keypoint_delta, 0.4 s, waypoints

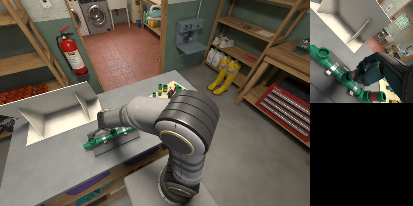R -220 561 338, 0 100 0, -45 0 89, 17, tips 12 23 104, 20 53 105, 5 54 105. Base. Camera 1511, 0 75 66, 100 0 0

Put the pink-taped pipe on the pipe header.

R499525500494499512507499486t502517495i498491497m501492497 B500500500
